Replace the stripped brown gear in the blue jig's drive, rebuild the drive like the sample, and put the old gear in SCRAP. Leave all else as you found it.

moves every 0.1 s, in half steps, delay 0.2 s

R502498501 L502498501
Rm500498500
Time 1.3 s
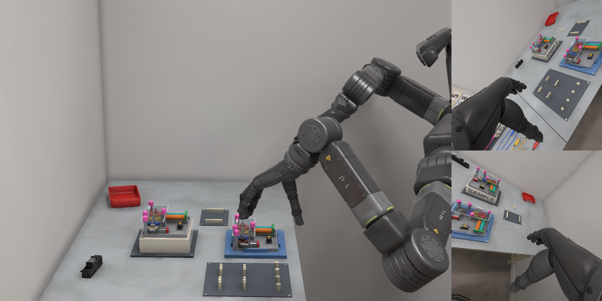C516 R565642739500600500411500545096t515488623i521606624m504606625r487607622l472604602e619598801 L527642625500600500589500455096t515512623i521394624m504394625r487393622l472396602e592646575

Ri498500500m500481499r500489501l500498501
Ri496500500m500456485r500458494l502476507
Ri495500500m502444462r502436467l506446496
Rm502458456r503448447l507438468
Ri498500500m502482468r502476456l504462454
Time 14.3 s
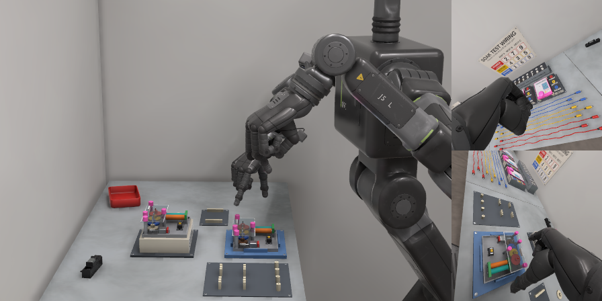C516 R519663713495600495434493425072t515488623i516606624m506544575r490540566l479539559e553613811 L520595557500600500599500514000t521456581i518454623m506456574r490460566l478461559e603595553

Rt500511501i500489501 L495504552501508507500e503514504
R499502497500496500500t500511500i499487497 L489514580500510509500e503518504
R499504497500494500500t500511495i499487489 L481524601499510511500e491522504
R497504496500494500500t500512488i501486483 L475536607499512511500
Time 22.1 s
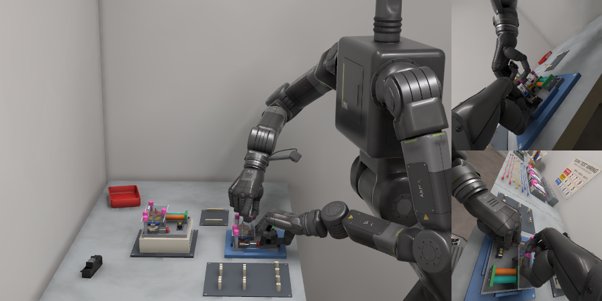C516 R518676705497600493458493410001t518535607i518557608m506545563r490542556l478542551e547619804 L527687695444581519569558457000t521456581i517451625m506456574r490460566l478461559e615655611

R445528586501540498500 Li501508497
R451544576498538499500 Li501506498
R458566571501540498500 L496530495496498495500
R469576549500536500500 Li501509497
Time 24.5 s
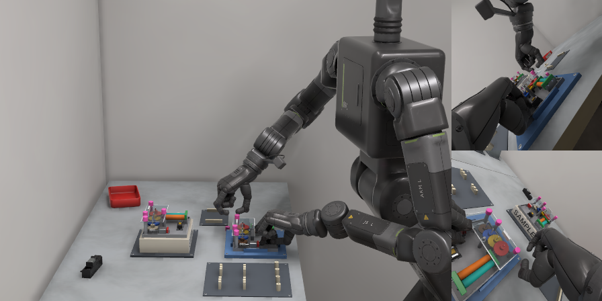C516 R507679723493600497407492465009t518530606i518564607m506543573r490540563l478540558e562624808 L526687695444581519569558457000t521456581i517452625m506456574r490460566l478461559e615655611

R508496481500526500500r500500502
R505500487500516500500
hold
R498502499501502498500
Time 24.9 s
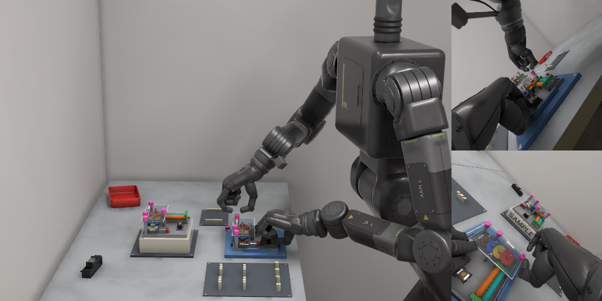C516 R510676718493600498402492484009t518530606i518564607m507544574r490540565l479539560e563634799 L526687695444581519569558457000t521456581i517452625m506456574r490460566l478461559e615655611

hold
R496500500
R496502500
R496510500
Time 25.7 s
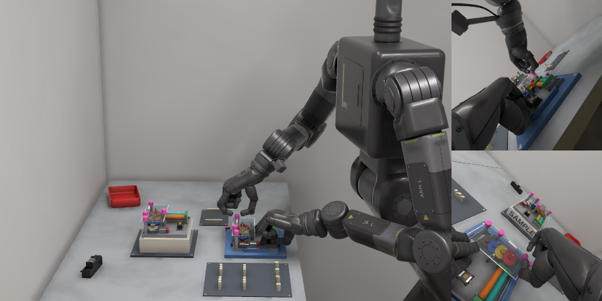C516 R510679718493600499401493486009t518530606i518564607m507544574r490540566l479539560e563636797 L526687695444581519569558457000t521456581i517452625m506456574r490460566l478461559e615655611

R496504500i500496500
Ri501495500
Rt500497500i501495500
hold
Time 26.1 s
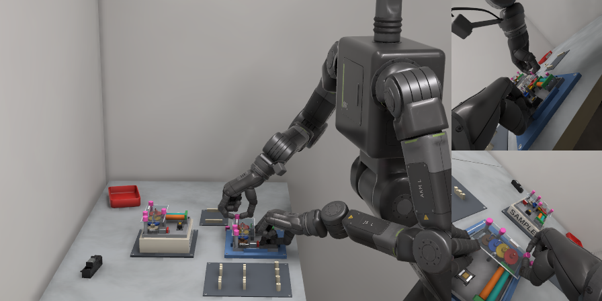C516 R510680718493600499401493486003t517534607i518560608m507544574r490540566l479539560e564636797 L526687695444581519569558457000t521456581i517452625m506456574r490460566l478461559e615655611

Rt500502498i500497498
R498500499t501513494i502490493m500500497r500501498l500500498
R500498500t502520489i503484488r500500497l501500497
R498494499t503521488i504482487m500500497
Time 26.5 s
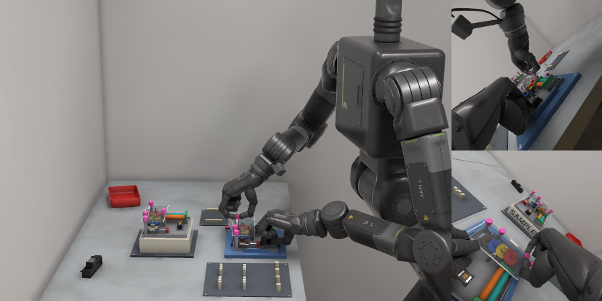C516 R509680718493600499401493486003t517533606i519557607m507544574r490540566l479539560e564636797 L526687695444581519569558457000t521456581i517452625m506456574r490460566l478461559e615655611

R498492499t503522487i504480486m500500497r500500497l501501497
R496490498i504479485m500500497r500500497
R496486498t503521486m500500497l500500498
R498488499m500500497r500500497l500500498 Li501506497
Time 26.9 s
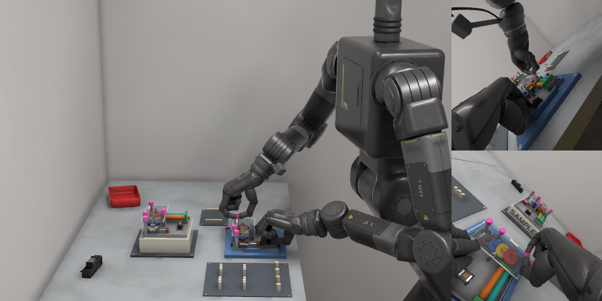C516 R510680718493600499401493486001t518535607i518557608m507544570r490540562l479540556e564636797 L526687695444581519569558457000t521456581i517452625m506456574r490460566l478461559e615655611

R498490499
R497494501m500500497r500501497l500501498 Li501506498
Li501504498
Rm500500497l500501498
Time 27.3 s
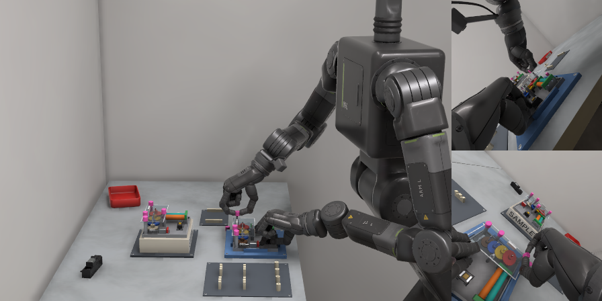C516 R510677718493600498401493486001t519535607i518557608m507544567r490540559l479540554e563636797 L526687695444581519569558457000t521456581i517453624m506456574r490460566l478461559e615655611

Li501503498
Rm500501498r500501499 Li500502499
R500496504
R504490514 Li500501499
R512498529t502521485r499501499l500501499
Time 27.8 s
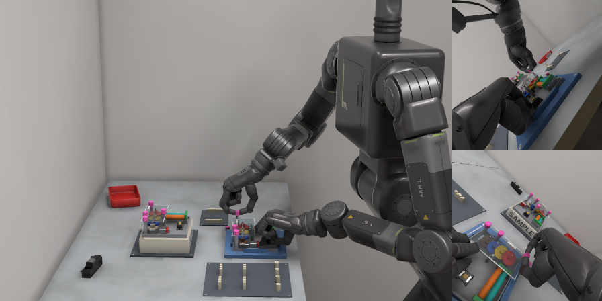C516 R510677718493600499401493486001t519535607i518557608m507544563r490541557l478541552e563636797 L526687695444581519569558457000t521456581i517452624m506456574r490460566l478461559e615655611

R523522546 Li500500499
R527548552
R522566548 Li500499500
R514568533e525482520 Li500499500
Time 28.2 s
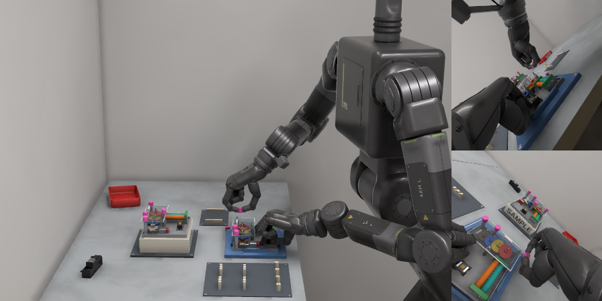C516 R513678723493600499401493486001t519535606i518557608m507545563r490542556l478542551e566632802 L526687695444581519569558457000t521456581i517452624m506456574r490460566l478461559e615655611

R507558517 Li500498500
R500540504t500511494i502488493
R498522499t501500500i500499500
R498510499t500499500i500501500 Li500498500
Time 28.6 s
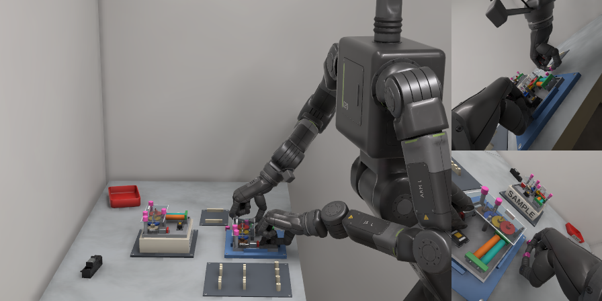C516 R517690731493600499401493486001t519535606i518557608m507545563r490542556l478542551e572628807 L527687695444581519569558457000t521456581i517451625m506456574r490460566l478461559e615655611

R497504501t500498500i500502500 Li500497500
Rt500498500i500502500
Rt500497501i500503500
Rt499495500i499505499m500499504r500500503l500499503
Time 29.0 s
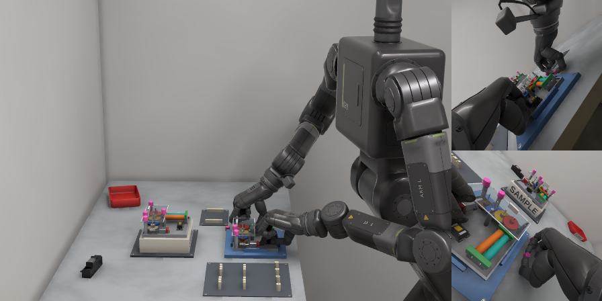C516 R517693731493600498401493486003t519534607i518559608m507545563r490542556l478542551e573629807 L527687695444581519569558457000t521456581i517451625m506456574r490460566l478461559e615655611

Rt499495500m500499506r500499504 Li499497501
R498498499i500502500r500498507l501498506
R498486499t499497500m500500506l501499503
R496470498t499500500m500500506r500500504 Li500500499
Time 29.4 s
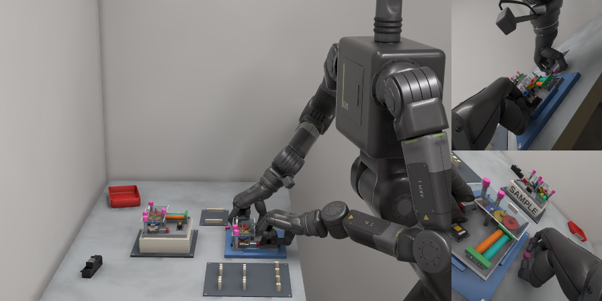C516 R517693731493600499401493486009t518529606i518563608m507544566r490542558l478541553e573629807 L527687695444581519569558457000t521456581i517450625m506456574r490460566l478461559e615655611

R493446492500502500500t500502500r500500502l500500502
R491430479500506500500t500503500r500500502 Li500499499
R483422455500510500500r500500502 Li500502499
R478426430503510499500l501500501e458564430 Li500504499
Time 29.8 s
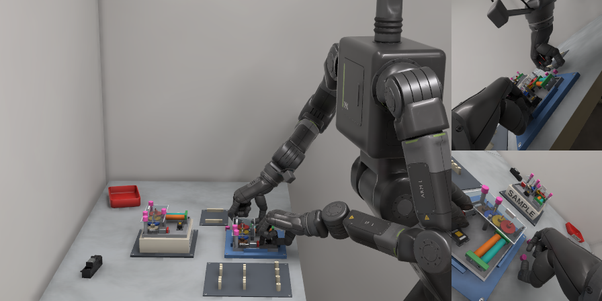C516 R517687730493600499401493486011t517528606i518564608m507544573r490541564l478540557e572628807 L527687695444581519569558457000t521456581i516447625m506456574r490460566l478461559e615655611

R473446409501512498500e448580398 Li501505499
R472468399501512498500l501500501e448580380 Li501506499
R470492398500512500500l500499501e457570376 Lt500500499i501507498
R473508409502512501500e468552390 Li501508498
